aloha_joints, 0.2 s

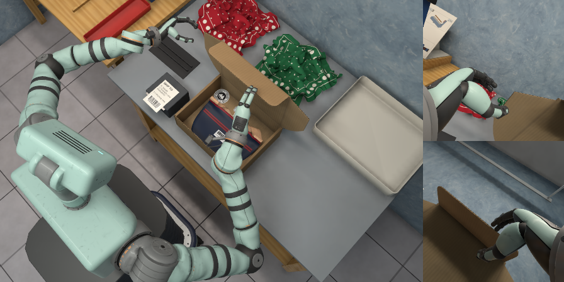R joints 43 39 -31 122 -3 -50 74, 572 -86 332, 85 32 -41, 38 16 91, 56, tips 13 5 105, 17 75 106, 3 72 106. L joints 41 61 -28 102 40 -33 127, 640 233 270, 52 -81 -26, -84 -54 0, 44, tips 13 -11 104, 18 -67 105, 4 -68 105. Torso joints 237. Base. Camera 165 -378 1367, 22 25 -94, 71 -70 -3
[0.720, 1.064, -0.489, 1.785, 0.697, -0.569, 2.217, 0.55, 0.013, -0.011, 0.104, 0.018, -0.067, 0.105, 0.004, -0.068, 0.105, 0.742, 0.689, -0.532, 2.134, -0.060, -0.875, 1.289, 0.69, 0.013, 0.005, 0.105, 0.017, 0.075, 0.106, 0.003, 0.072, 0.106, 0.237, 0.000, 0.000, 0.000]

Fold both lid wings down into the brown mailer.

[0.721, 1.064, -0.489, 1.785, 0.697, -0.571, 2.218, 0.55, 0.013, -0.011, 0.104, 0.018, -0.067, 0.105, 0.004, -0.069, 0.105, 0.698, 0.774, -0.448, 2.243, 0.111, -0.948, 1.316, 0.64, 0.013, 0.009, 0.105, 0.017, 0.078, 0.106, 0.003, 0.068, 0.106, 0.237, 0.000, 0.000, 0.000]
